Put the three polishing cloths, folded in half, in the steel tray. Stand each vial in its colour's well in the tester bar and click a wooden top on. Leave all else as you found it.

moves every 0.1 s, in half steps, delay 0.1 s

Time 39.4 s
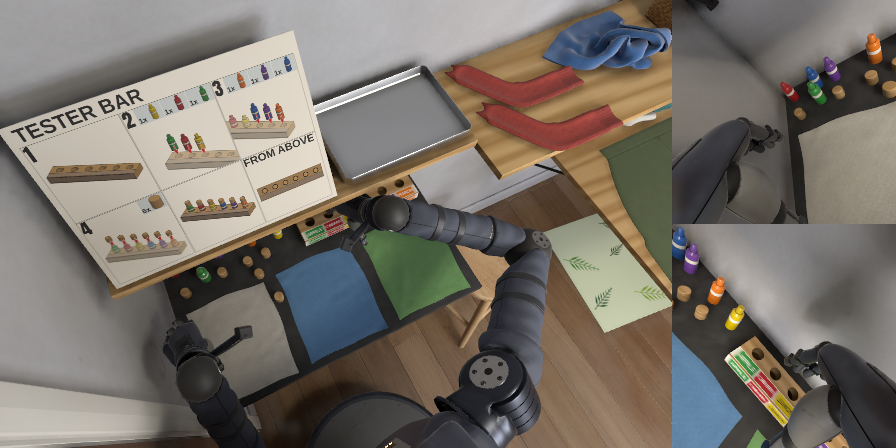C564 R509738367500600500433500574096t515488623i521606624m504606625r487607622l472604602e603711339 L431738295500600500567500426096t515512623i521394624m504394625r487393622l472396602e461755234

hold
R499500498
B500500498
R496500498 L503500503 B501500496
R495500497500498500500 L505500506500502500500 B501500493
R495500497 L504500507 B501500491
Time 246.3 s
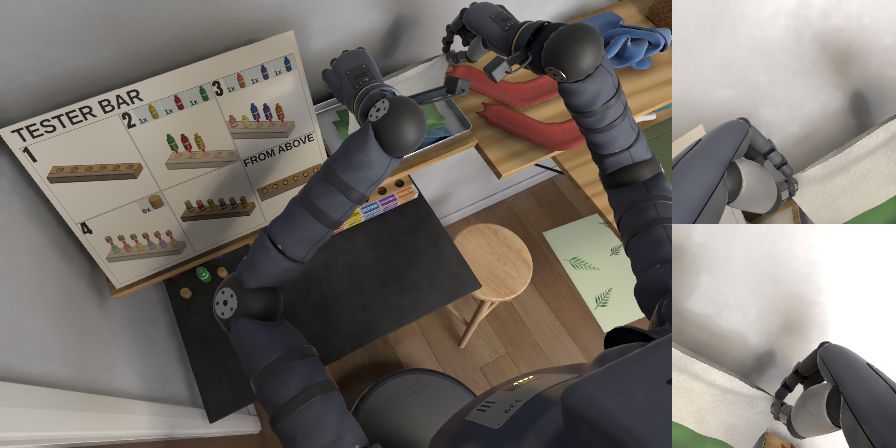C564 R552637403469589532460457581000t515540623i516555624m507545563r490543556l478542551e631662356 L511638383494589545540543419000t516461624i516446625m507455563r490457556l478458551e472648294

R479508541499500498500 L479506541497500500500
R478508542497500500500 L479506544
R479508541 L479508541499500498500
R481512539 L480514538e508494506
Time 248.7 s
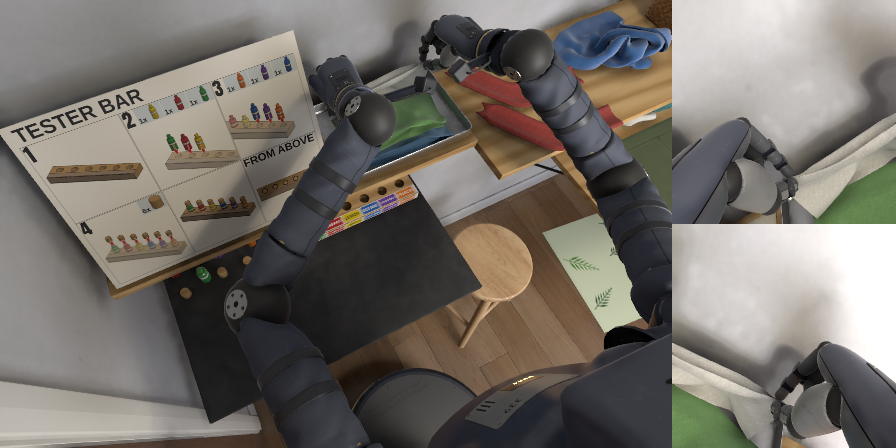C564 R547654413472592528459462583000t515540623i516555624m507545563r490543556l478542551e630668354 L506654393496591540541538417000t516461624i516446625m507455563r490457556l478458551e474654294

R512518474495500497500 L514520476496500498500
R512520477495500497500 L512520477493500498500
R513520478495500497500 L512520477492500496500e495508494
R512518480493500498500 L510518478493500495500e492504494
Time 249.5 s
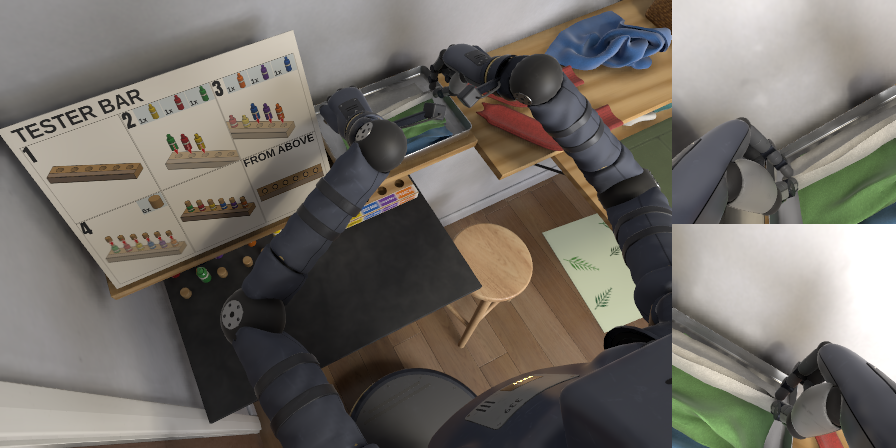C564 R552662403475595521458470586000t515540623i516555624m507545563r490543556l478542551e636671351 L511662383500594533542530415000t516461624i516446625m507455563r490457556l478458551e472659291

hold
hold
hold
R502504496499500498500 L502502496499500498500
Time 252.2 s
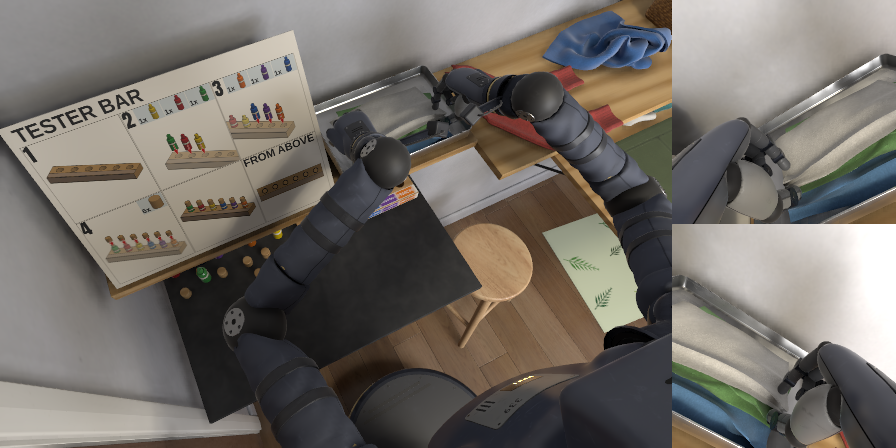C564 R555670396479597513457479588010t515529624i515565625m506543574r490540566l479539560e639674349 L514670376504597525543521412010t516471625i515435625m507457574r490460566l479461559e472664290

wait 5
R502492496 L502492496
R504484492501500502500 L505484491501500502500
R507474486504500502500 L507474486504500502500
R508470485504500502500 L508468485505500503500
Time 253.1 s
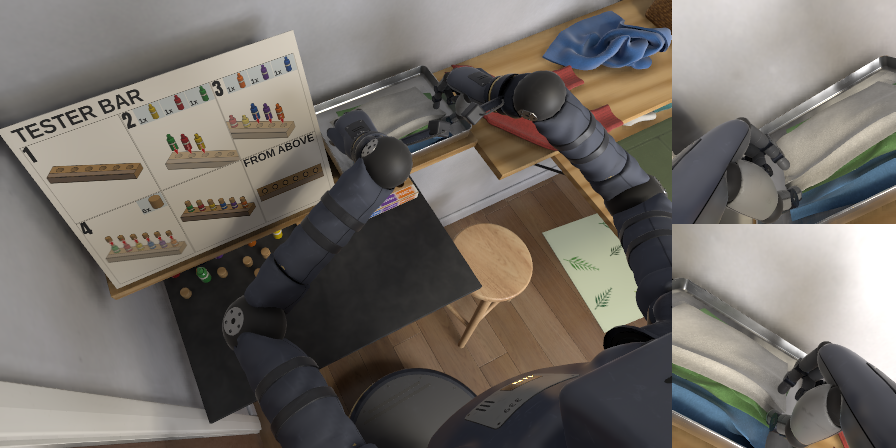C564 R555668396479597513457478588010t515529624i515565625m506543574r490540566l479539560e640674349 L515669375503597525543522413011t516471625i515435625m507457574r490460566l479461559e472663290

R508466485507500505500 L508466485508500504500
R507466486509500505500 L507468486509500505500
R506466485511500504500 L504468486509500505500
R507468486509500505500 L505468488509500505500
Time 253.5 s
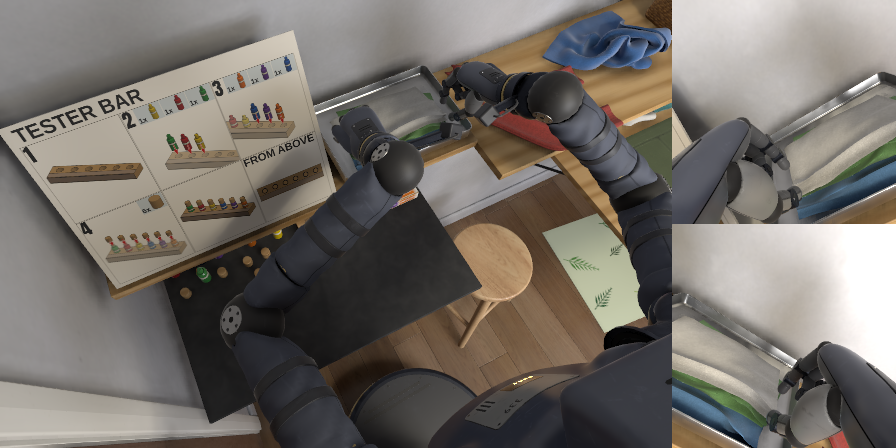C564 R557660392476595520458472586010t515529624i515565625m506543574r490540566l479539560e642672349 L516661372500595532543529414011t516471625i515435625m507457574r490460566l479461559e471661290

R505476491508500504500 L505474491508500504500
R502484493505500503500 L505484493
R500492497 L502494496501500502500
hold
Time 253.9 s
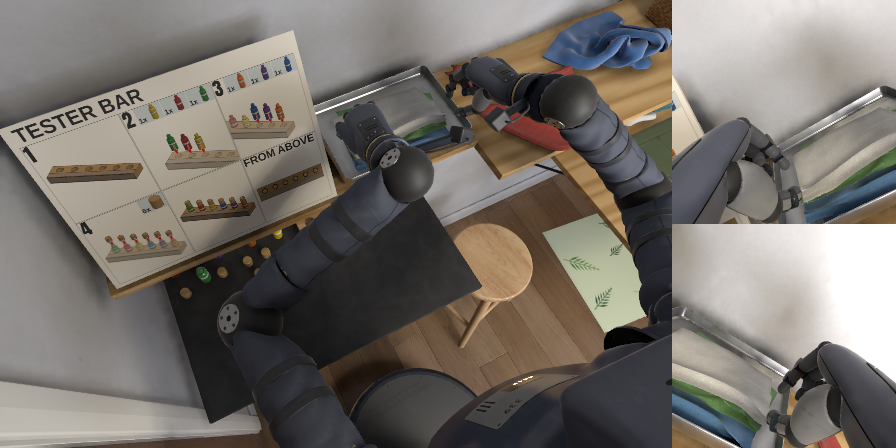C564 R558655390473593525459466584010t515529624i515565625m506543574r490540566l479539560e643671349 L517655370498593537542534416011t516471625i515435625m507457574r490460566l479461559e471659291

R500500500
hold
R502500496 L500498497t499504500i500496500e493492498
R507500484 L506500485t499508500i500492500e485484494
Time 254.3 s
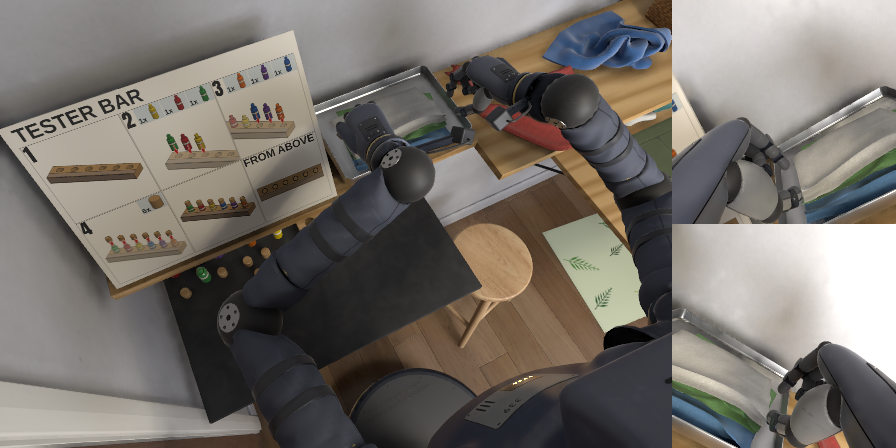C564 R558655391473593525459466584010t515529624i515565625m506543574r490540566l479539560e643671349 L517656370498593537542534416011t516471625i515435625m507457574r490460566l479461559e471659291

R513502468503500500500 L516502469501500502500e485480494
R521504451 L523504452503500503500t500504500e491492495
R527508438503500500500 L526506441503500503500e492504494
R524516441503500500500 L524516441
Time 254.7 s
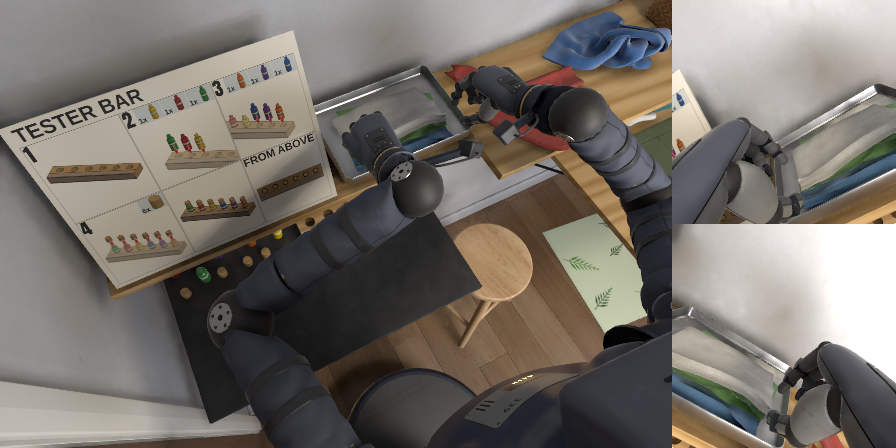C564 R562656382473593526459464584010t515529624i515565625m506543574r490540566l479539560e648672346 L521656362496592538541536416022t515479625i515427625m507457574r490460566l479461559e468657289

R519526451 L517528449
R510542463497500497500 L509544461
R504556473495500497500 L502554472496500498500
R500562479495500497500e528518474 L499562477493500498500
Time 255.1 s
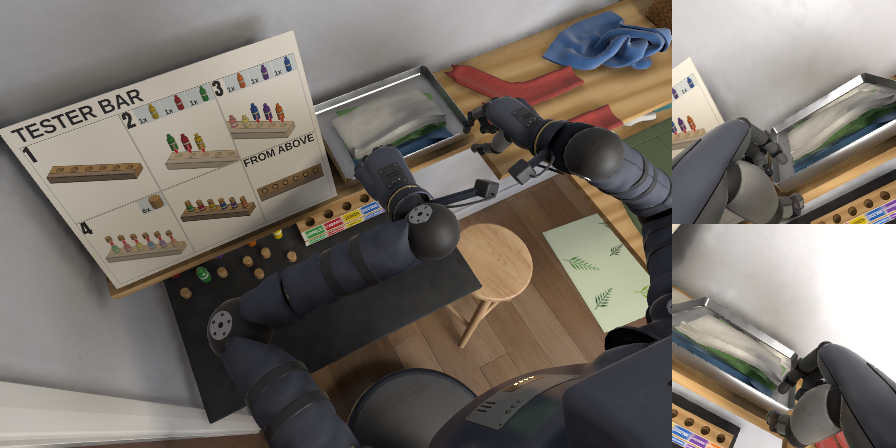C564 R565662373473593527459464584010t515529624i515565625m506543574r490540566l479539560e653674342 L524662353496592539541537417022t515479625i515427625m507457574r490460566l479461559e467661287

R502566480495500497500 L498566478493500498500
R503566485492500496500 L499568483492500496500e492532475
R501568489488500495500 L498568488488500495500e495528478
R502568493486500493500 L498568491486500496500e496528480
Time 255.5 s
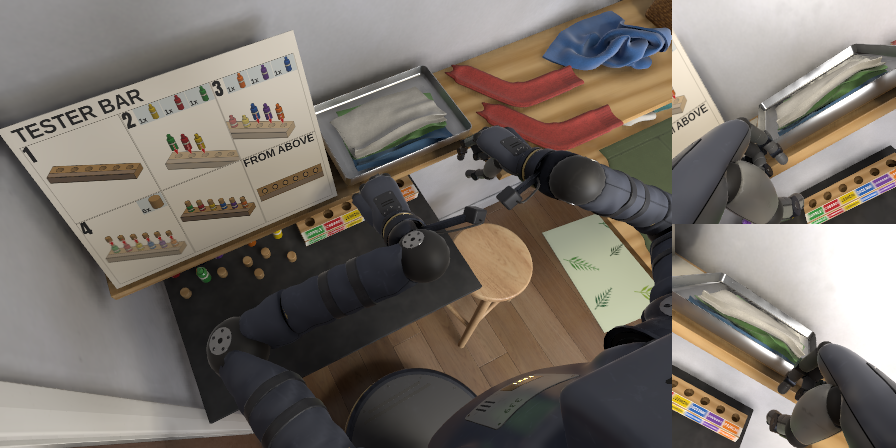C564 R566678368476595521458470586010t515529624i515565625m506543574r490540566l479539560e659680335 L524679348498594533542531415022t515479625i515427625m507457574r490460566l479461559e465671280

R502570496488500495500 L496570493485498497500e500528482
R502570496489500493500 L498568494485498497500e501528483
R502568493488500492500 L501568492486500496500e500526482
R503562495488500495500 L499562493487500497500
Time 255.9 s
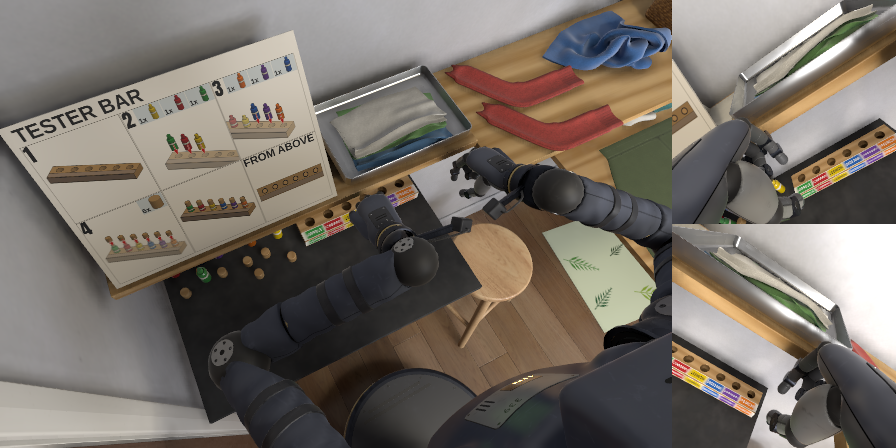C564 R566694366481597512457481588010t515529624i515565625m506543574r490540566l479539560e661683331 L523694346501598522543519412022t515479625i515427625m507457574r490460566l479461559e465677276

R502554496489500496500 L496554493489500496500
R500542497492500496500 L496544495492500496500
R500530497495500497500 L497530497494500500500
R502516499 L499514498497500500500
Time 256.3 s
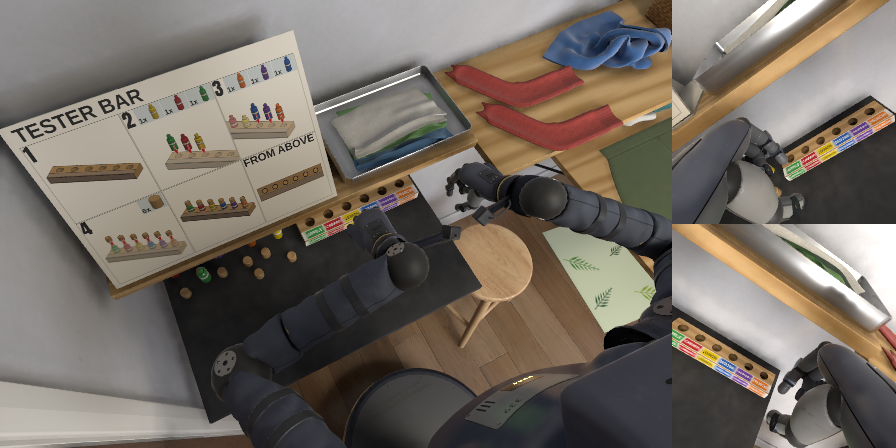C564 R567705365484599504456489589010t515529624i515565625m506543574r490540566l479539560e662685328 L523706344503599514544512411022t515479625i515427625m507457574r490460566l479461559e465681273

R500504500
hold
hold
L500500500
R500506500e500506500 L500506500e500504503
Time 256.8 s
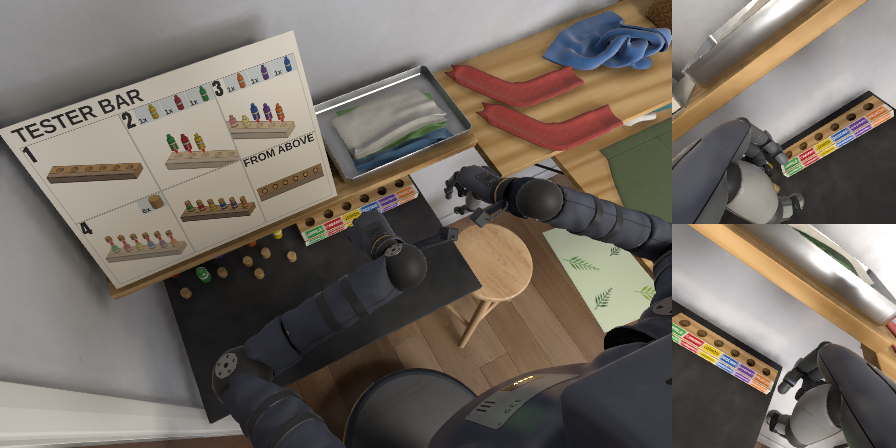C564 R567706365484599504456490589010t515529624i515565625m506543574r490540566l479539560e662686328 L523707344503599513544511411022t515479625i515427625m507457574r490460566l479461559e465681273

R500518500e500518500 L502518499e500516503
R500532500e500530500 L500532500e501530502
R500542500e502538499 L500542500e502540499
R500552500e502542496 L500552500e502546496
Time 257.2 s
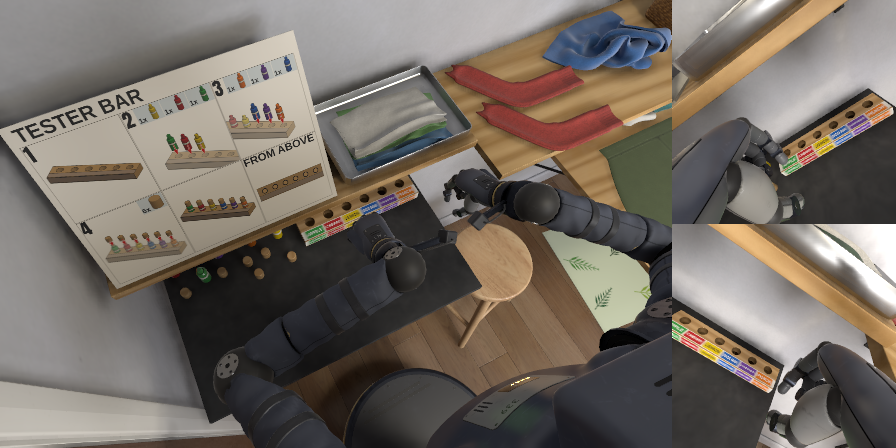C564 R567712365484599504456490589010t515529624i515565625m506543574r490540566l479539560e662692328 L523712344503599513544511411022t515479625i515427625m507457574r490460566l479461559e465687273

R500548500e500542497 L500548500e502542499
R500540500e500540500 L500540500e501540502
R500540500e500540500 L500540500e500540500
R499538498e500540500 L502538499e501540502
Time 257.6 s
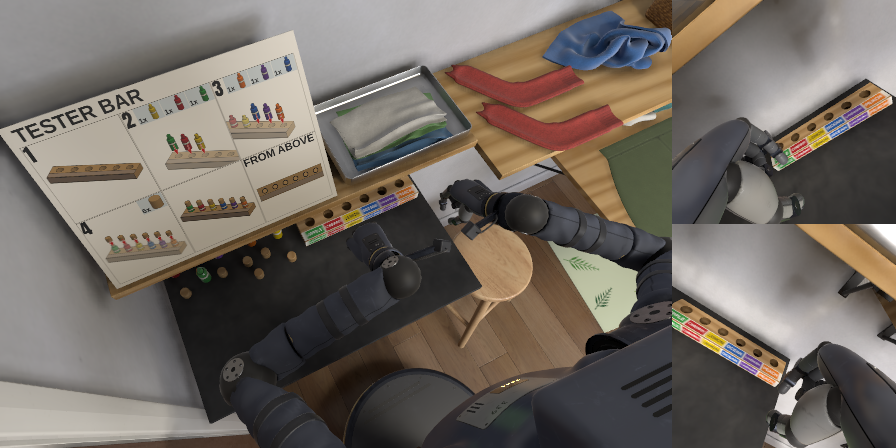C564 R567721365484599504456490589010t515529624i515565625m506543574r490540566l479539560e662699327 L523721344503599513544511411022t515479625i515427625m507457574r490460566l479461559e465694273

R499536498e500540500 L500536500e501538502
R500538500e500538500 L500538500e501538502
R502538499e500538500 L499538498e500538500
R502540499e500540500 L499538498e500540500
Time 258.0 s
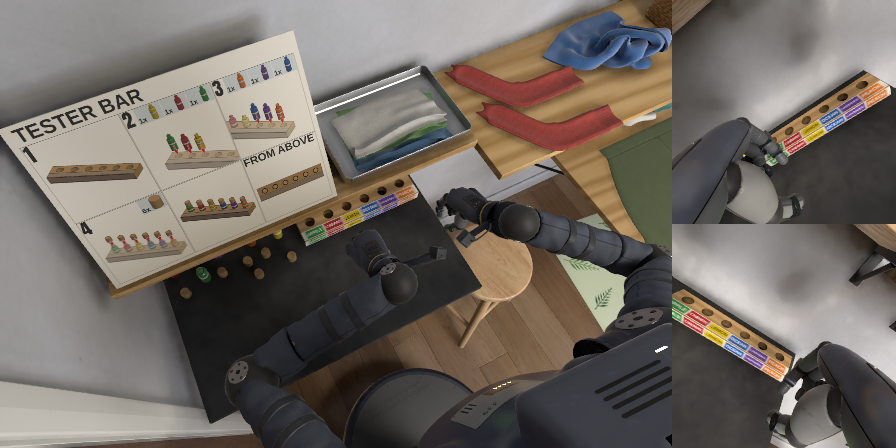C564 R567730365484599504456490589010t515529624i515565625m506543574r490540566l479539560e662708327 L523730344503599513544511411022t515479625i515427625m507457574r490460566l479461559e465703273

R500540500e500542500 L500540500e501542502
R500542500e500542500 L500542500e501542502
R500538500e498540501 L500538500e501540502
R500530500e498538504 L500530500e501536504
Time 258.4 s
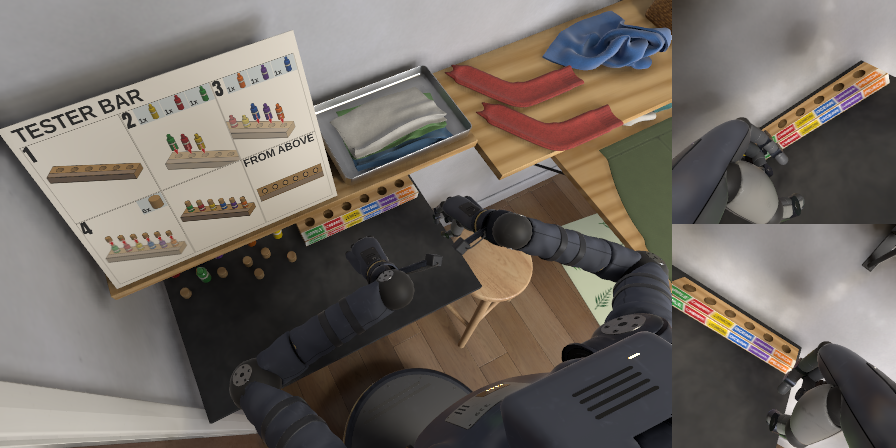C564 R567739365484599504456490589010t515529624i515565625m506543574r490540566l479539560e662717327 L523739344503599513544511411022t515479625i515427625m507457574r490460566l479461559e465712273

R500516500e497526505 L500518500e500524506
hold
hold
hold
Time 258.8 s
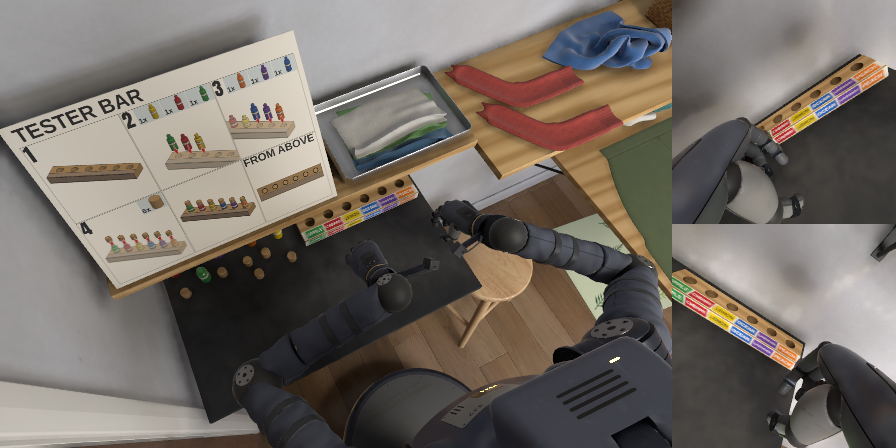C564 R567743365484599504456490589010t515529624i515565625m506543574r490540566l479539560e662722328 L523744344503599513544511411022t515479625i515427625m507457574r490460566l479461559e465718273

hold
hold
R500502500
R503504500499498498500
R507510502498496494500
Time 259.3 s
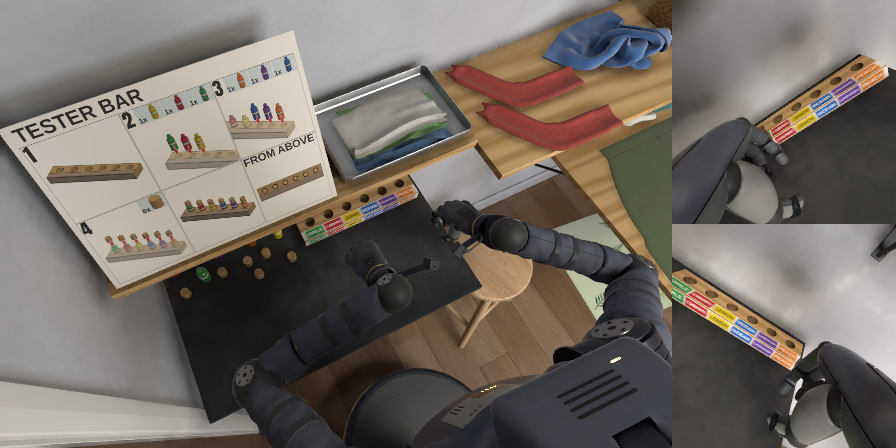C564 R567743365484599504456490589010t515529624i515565625m506543574r490540566l479539560e662722328 L523744344503599513544511411022t515479625i515427625m507457574r490460566l479461559e465718273

R511518504495492491500e499504496
R516524507491488489500e501506492
R521530506488482486500e505502493
R526534507486478486500e505502493
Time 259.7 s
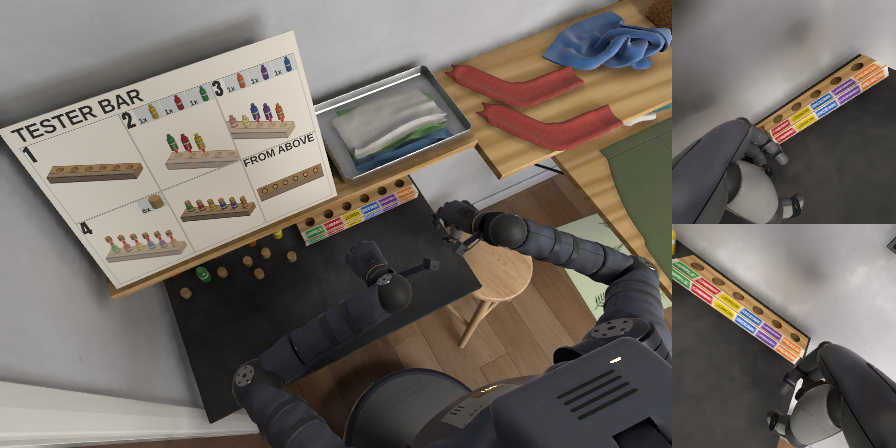C564 R569747366490600499450496587010t515529624i515565625m506543574r490540566l479539560e662723327 L523744344503599513544511411022t515479625i515427625m507457574r490460566l479461559e465718273

R531536506483476486500e505504491
R534534506481472487500e506502492
R535532507481468493500e508502491
R538530508480466498500e508504488
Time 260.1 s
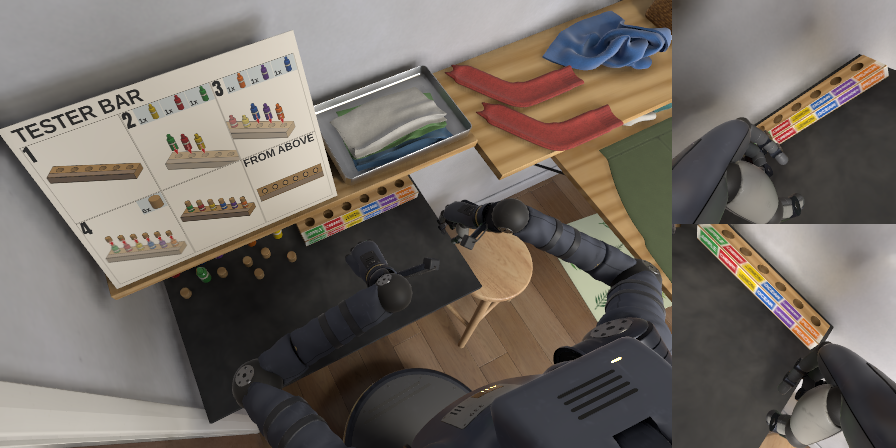C564 R577756367504599484433515573010t515529624i515565625m506543574r490540566l479539560e664723325 L523744344503599513544511411022t515479625i515427625m507457574r490460566l479461559e465718273

R538526508483464504500e510504487
R538520508483464511500e510502487
R537514510486464517500e510502487
R534508513491466523500e510502487
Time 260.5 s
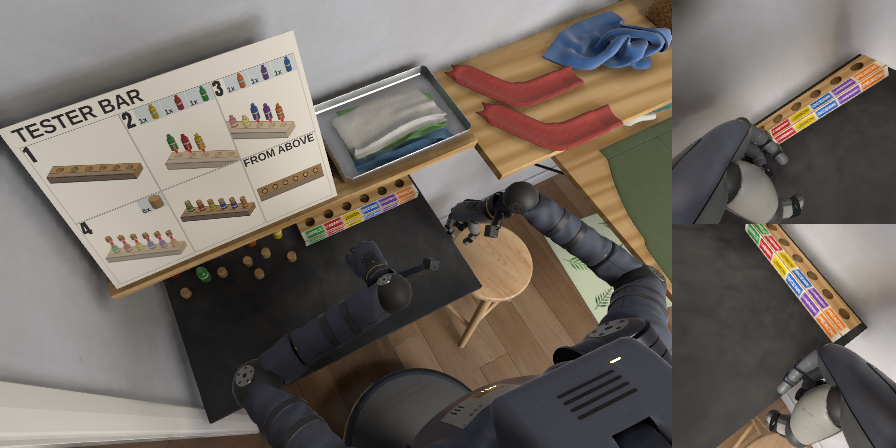C564 R585760368505596473417519552010t515529624i515565625m506543574r490540566l479539560e666724323 L523744344503599513544511411022t515479625i515427625m507457574r490460566l479461559e465718273

R533504517496468529500
R534498521501472533500
R533492524504478536500
R532488526510482536500e508500488
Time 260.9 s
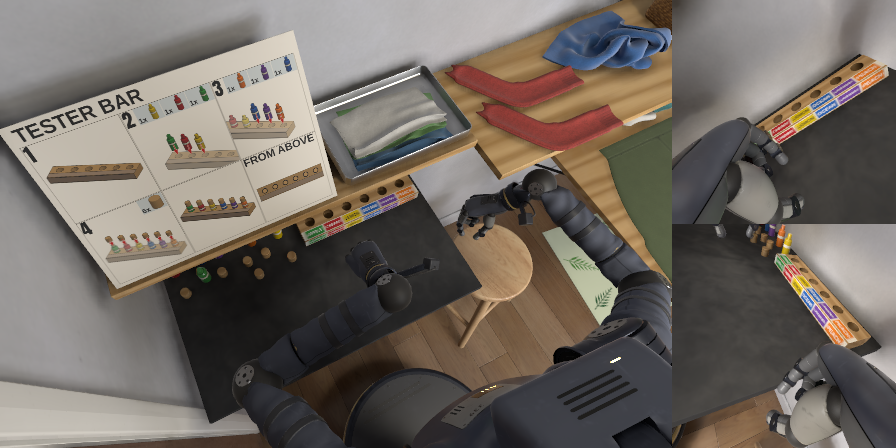C564 R592761372491595469405501530010t515529624i515565625m506543574r490540566l479539560e668724320 L523744344503599513544511411022t515479625i515427625m507457574r490460566l479461559e465718273

R532488528515488537500e511498488
R531486531517492536500e509498489
R530486530516496531500e506500492
R529484528517498527500e506500492
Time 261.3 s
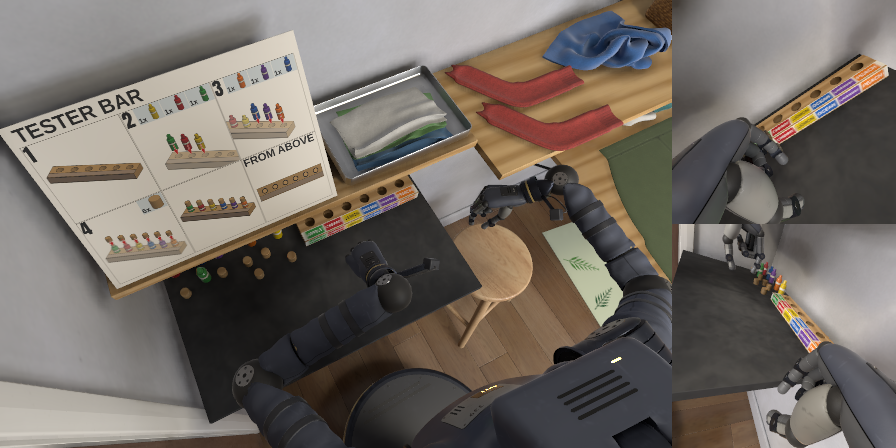C564 R599758379465591478407468518010t515529624i515565625m506543574r490540566l479539560e670724317 L523744344503599513544511411022t515479625i515427625m507457574r490460566l479461559e465718273

R525486524516500523500e505500493
R520488520514502517500e503500495
R514492514510502512500e502500496
R509496508506502508500e502500499
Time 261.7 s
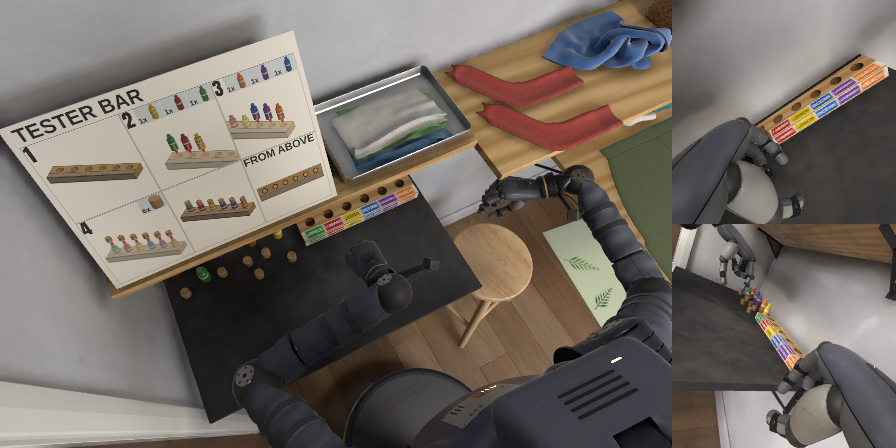C564 R603755384452587488413453514010t515529624i515565625m506543574r490540566l479539560e671724315 L523744344503599513544511411022t515479625i515427625m507457574r490460566l479461559e465718273

hold
hold
R500500500
B506500500
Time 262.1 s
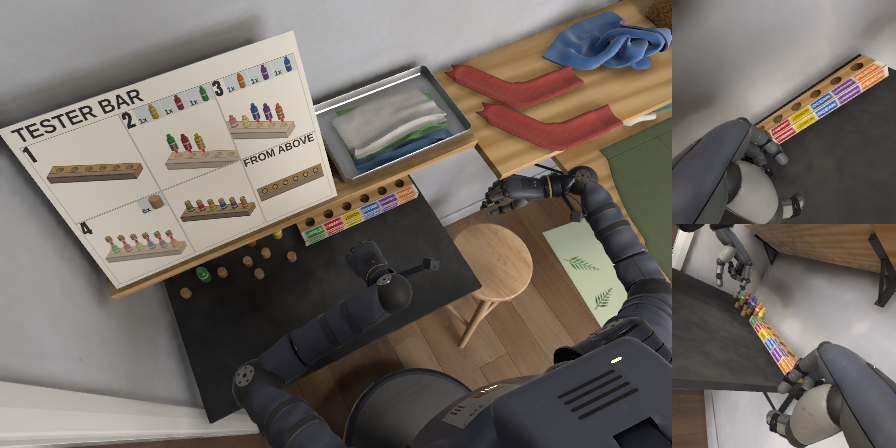C564 R604754386449585491415450513010t515529624i515565625m506543574r490540566l479539560e671724315 L523744344503599513544511411022t515479625i515427625m507457574r490460566l479461559e465718273

B520500500
B534500500
B544500500
B546500500
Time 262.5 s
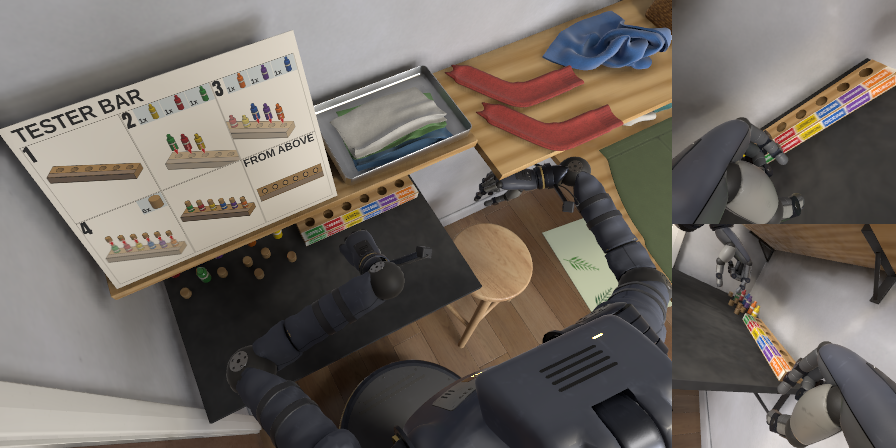C564 R598754397449585491415450514010t515529624i515565625m506543574r490540566l479539560e665724327 L517744356503599514544511411022t515479625i515427625m507457574r490460566l479461559e459718285

L500500500 B540500500
B527500500
hold
hold
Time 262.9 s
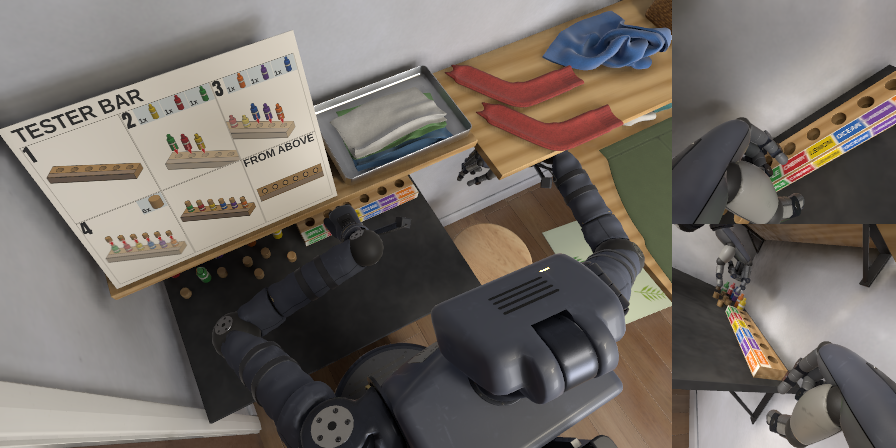C564 R592755409449585490414450514010t515529624i515565625m506543574r490540566l479539560e659724337 L510744367503599513544510411022t515479625i515427625m507457574r490460566l479461559e453718295

hold
hold
hold
hold
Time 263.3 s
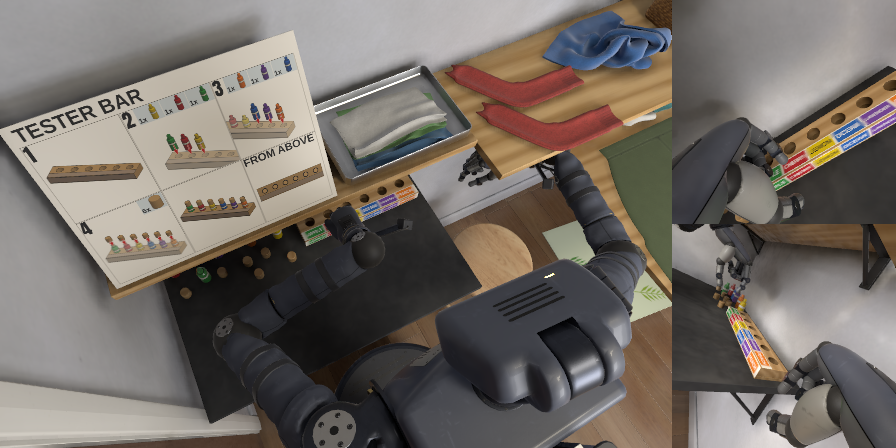C564 R593754408449585491414450513010t515529624i515565625m506543574r490540566l479539560e659724337 L511744366503599514544511411022t515479625i515427625m507457574r490460566l479461559e453718296

hold
hold
hold
L500500500500502500500
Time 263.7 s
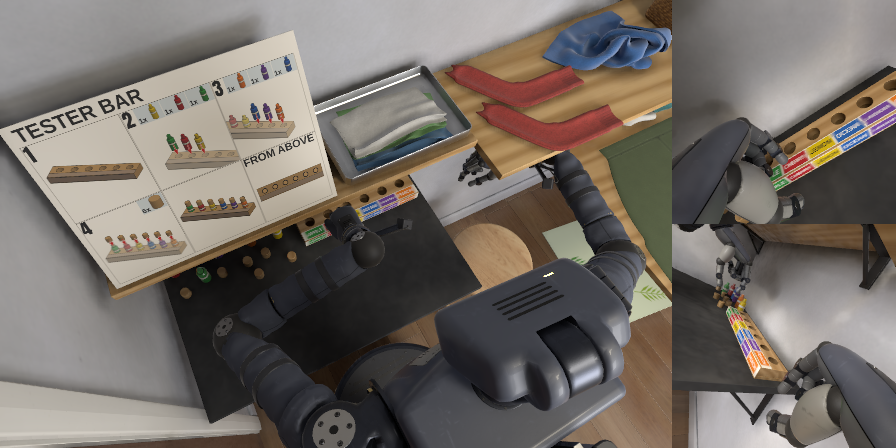C564 R593754408449585491414450513010t515529624i515565625m506543574r490540566l479539560e659724337 L511744366503599513544511411022t515479625i515427625m507457574r490460566l479461559e453718296

L500498500497506500500e502512493
L502496499497512500500e507522486
L502496499497516500500e509526482
L499494498498518501500e510530478
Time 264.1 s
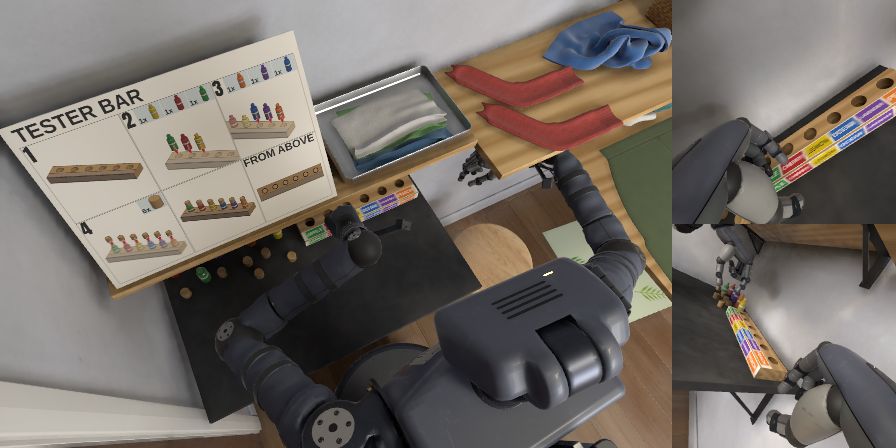C564 R593754408449585491414450513010t515529624i515565625m506543574r490540566l479539560e659724337 L511743366504599511536509407022t515479625i515427625m507457574r490460566l479461559e454721293

L493494498498522501500e511536473
L486494499500524503500e511540467
L477496498501526504500e516544460
L469498494502526506500e520546455
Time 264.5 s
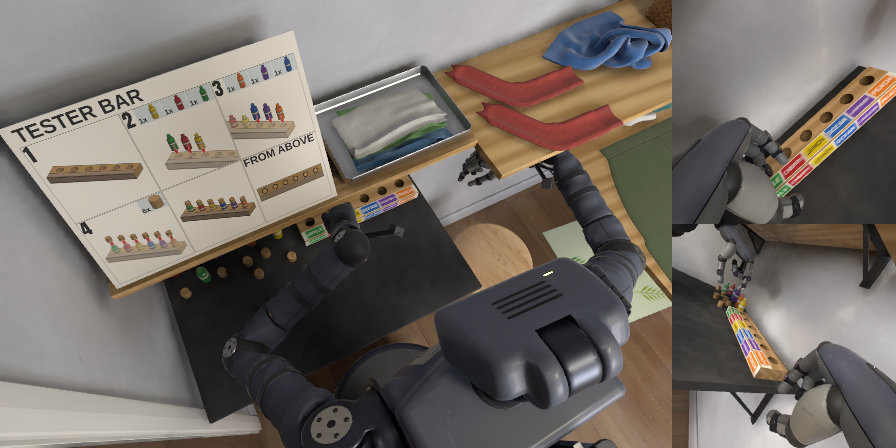C564 R593754408449585491414450513010t515529624i515565625m506543574r490540566l479539560e659724337 L508742366504599510518509402022t515479625i515427625m507457574r490460566l479461559e457730286

L458500493505526509500e521546451
L447504492506524513500e523546447
L436508486507524515500e525544443
L426514481508522519500e525542437
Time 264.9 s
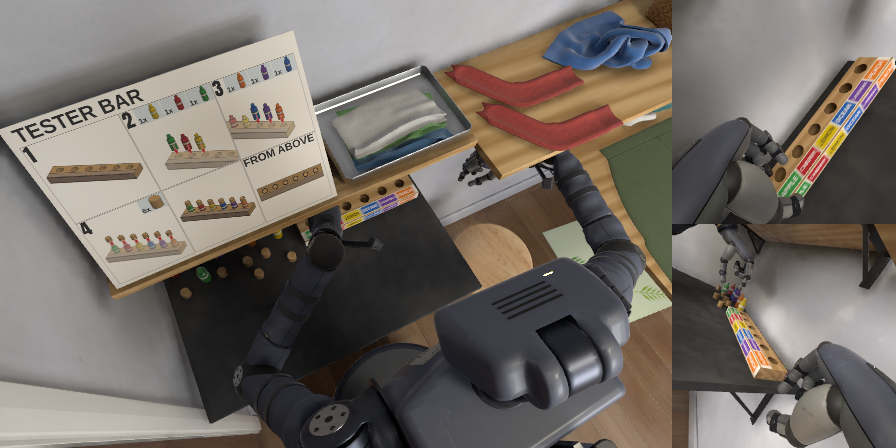C564 R593754408449585491414450513010t515529624i515565625m506543574r490540566l479539560e659724337 L499742364499599513501513401022t515479625i515427625m507457574r490460566l479461559e461738278

L417518476506518523500e527538436
L409522469506516526500e529532434
L407526463504514530500e529528434
L406528456502512530500e528524437
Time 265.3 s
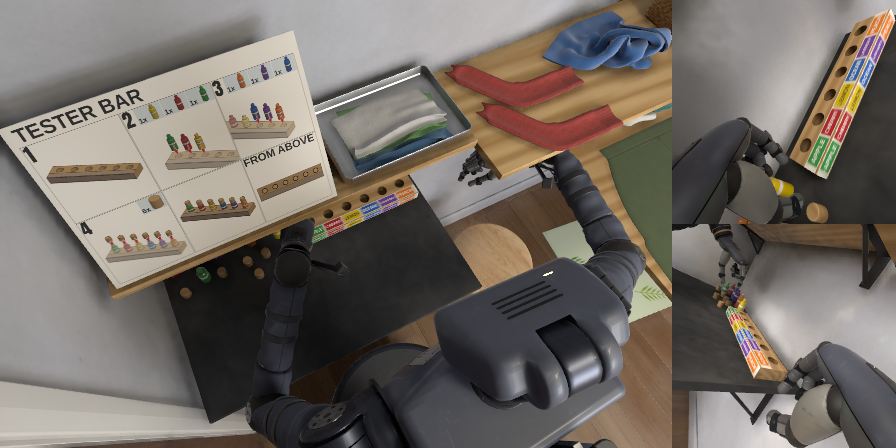C564 R593754408449585491414450513010t515529624i515565625m506543574r490540566l479539560e659724337 L479747359484597519484516403022t515479625i515427625m507457574r490460566l479461559e467746263

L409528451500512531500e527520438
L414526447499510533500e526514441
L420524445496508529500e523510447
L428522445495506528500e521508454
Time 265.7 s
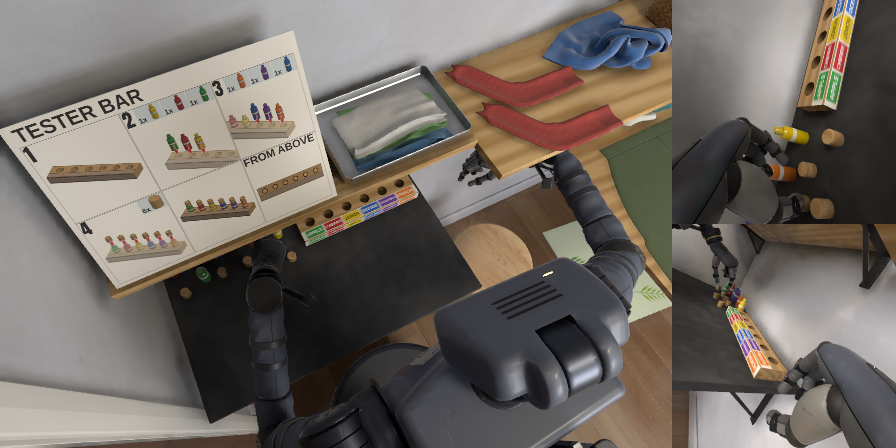C564 R593754408449585491414450513010t515529624i515565625m506543574r490540566l479539560e659724337 L458752348463591521473512404022t515479625i515427625m507457574r490460566l479461559e472750249

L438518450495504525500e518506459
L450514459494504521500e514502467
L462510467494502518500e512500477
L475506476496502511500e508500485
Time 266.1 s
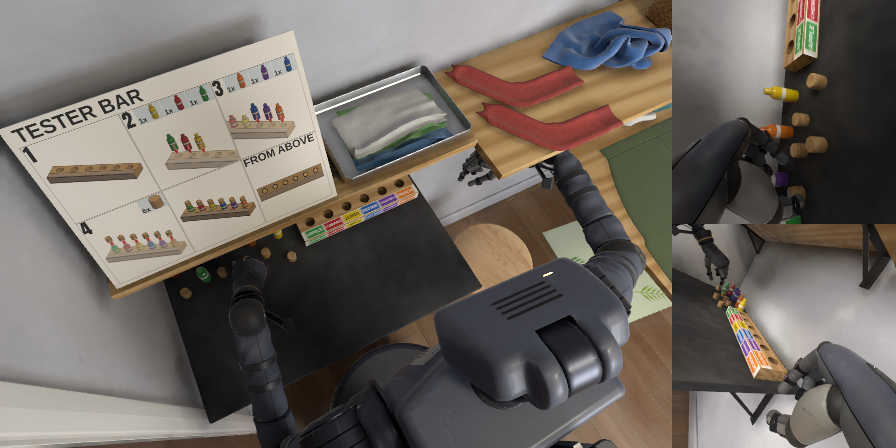C564 R593754408449585491414450513010t515529624i515565625m506543574r490540566l479539560e659724337 L444756337449584519468503405022t515479625i515427625m507457574r490460566l479461559e476752240

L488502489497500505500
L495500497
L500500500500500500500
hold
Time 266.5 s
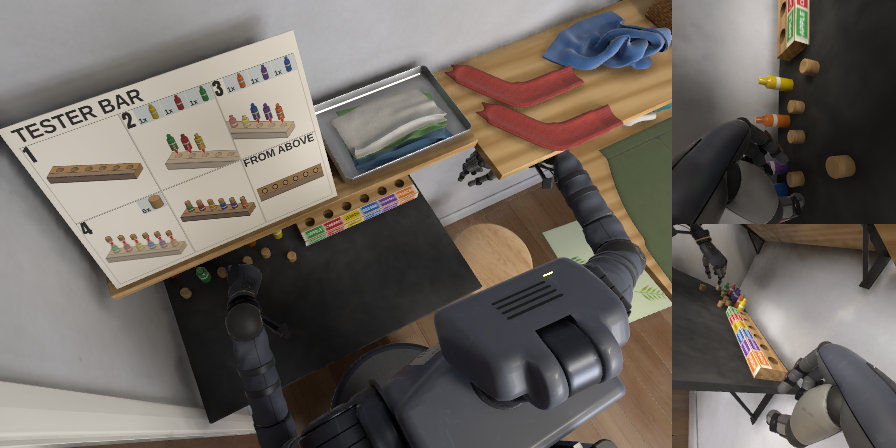C564 R593754408449585491414450513010t515529624i515565625m506543574r490540566l479539560e659724337 L442756335446582518468500405022t515479625i515427625m507457574r490460566l479461559e477752237

hold
L491502502t500501500
L481502508
L471502512
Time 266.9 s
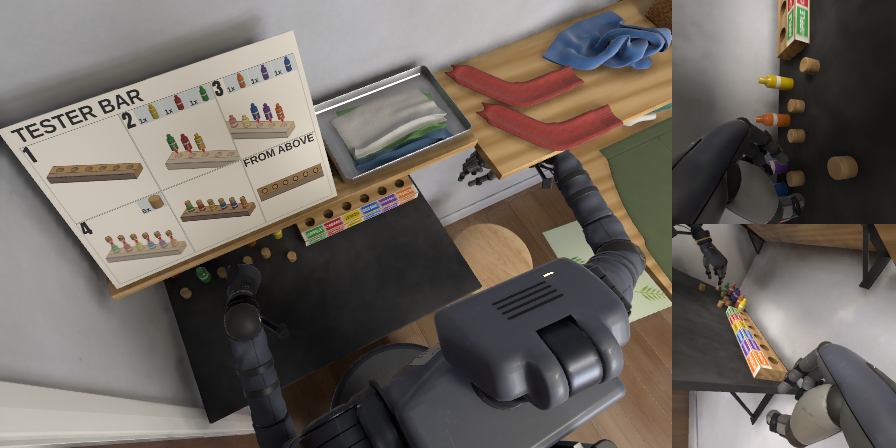C564 R593754408449585491414450513010t515529624i515565625m506543574r490540566l479539560e659724337 L440756335446582518468500405022t515479625i515427625m507457574r490460566l479461559e477751238

L465504514
L462504514
L462502514
L462504514
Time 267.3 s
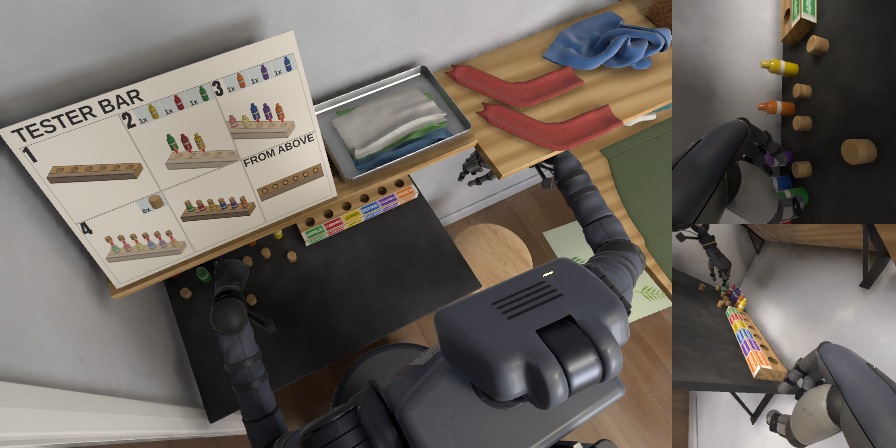C564 R593754408449585491414450513010t515529624i515565625m506543574r490540566l479539560e659724337 L433757339446582518468500405023t515480625i515427625m507457574r490460566l479461559e472750240

L463504515501500502500
L463504515
L463506512
L465506511
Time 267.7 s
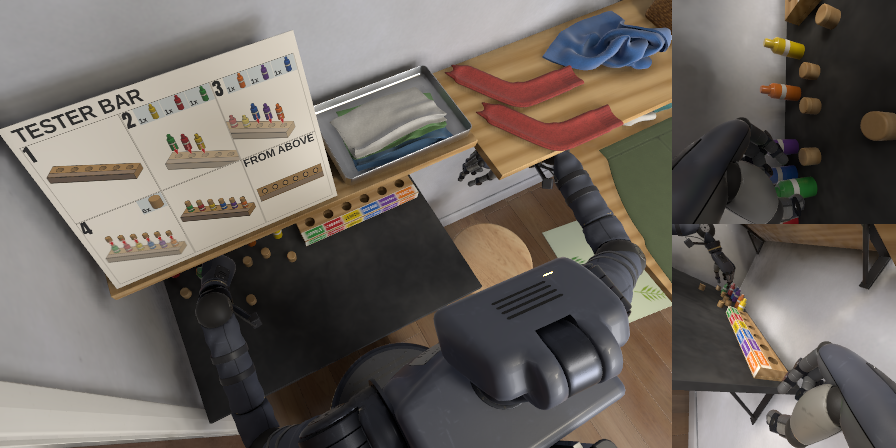C564 R593754408449585491414450513010t515529624i515565625m506543574r490540566l479539560e659724337 L423759342446582519468500405023t515480625i515427625m507457574r490460566l479461559e467748244

L469506510e492496515
L478506508
L485504504
L491502502
